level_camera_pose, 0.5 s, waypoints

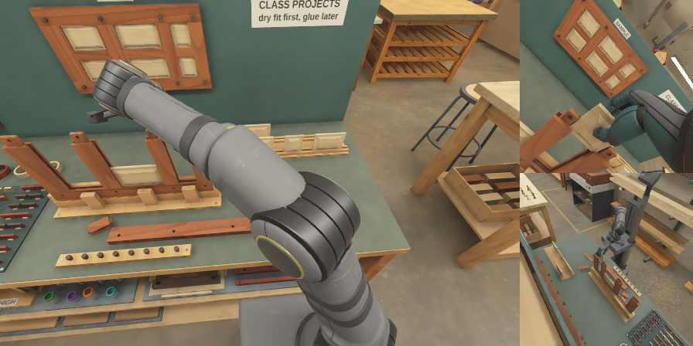R -221 331 465, -2 97 24, -9 -24 97, 11, tips 13 26 104, 19 49 105, 5 49 105. Base. Head -5 48. Camera 1494, 0 74 67, 100 0 0
R445583366498597524491476597011t500500500i500500500m500500500 B500500500 E500500

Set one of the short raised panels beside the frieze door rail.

R445613366498597523491477597000t501513496i499494498m499495498 E499500
